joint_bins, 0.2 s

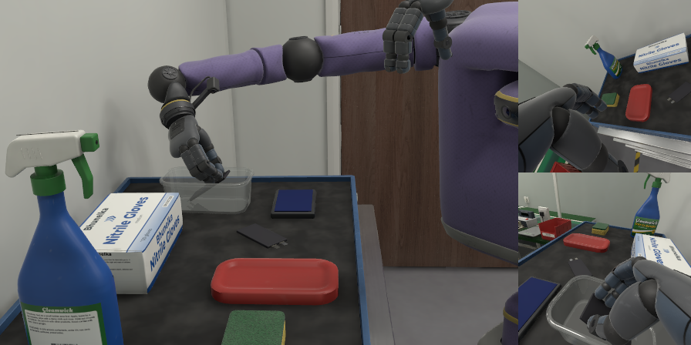R joints 88 47 -82 40 133 -83 -40, 578 -384 1025, -35 42 -84, 77 64 0, 22, tips 17 21 105, 26 59 106, 7 59 106. L joints 123 8 -80 91 80 -99 81, 469 -28 1248, 0 0 -100, -100 0 0, 83, tips 17 11 104, 26 -92 107, 7 -92 107. Torso joints 352. Camera 1153 491 1391, -57 -75 -34, -78 62 -5

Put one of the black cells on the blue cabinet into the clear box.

128 127 128 127 128 128 128 69 127 120 130 128 135 129 128 132 129 128 128 128 128 128 128 128 255 128 128 128 128 128 128 128 128 128 128
